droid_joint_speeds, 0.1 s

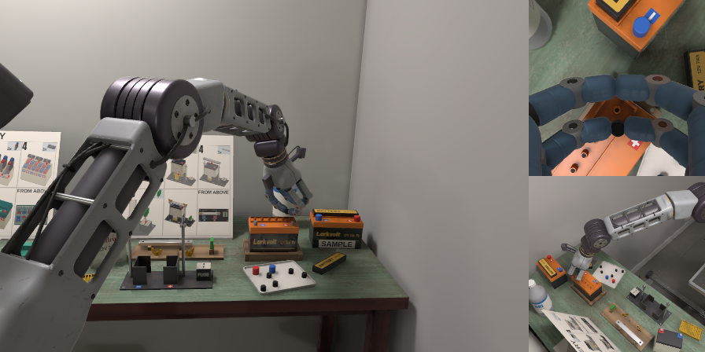R joints -61 43 60 -13 52 119, 752 675 113, 36 28 -89, 60 -80 0, 0, tips 18 -7 131, 18 6 131, -18 13 130, -18 -12 130. Torso joints 213. Camera 565 -303 454, 11 96 -25, 99 -10 4

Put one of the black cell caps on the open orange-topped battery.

[0.01, 0.10, -0.13, 0.01, 0.02, -0.02, 1.00, 0.000, 0.000, 0.000, 0.000, 0.000, 0.000, 0.000, 0.000, 0.000, 0.000, 0.000, 0.000, 0.000]
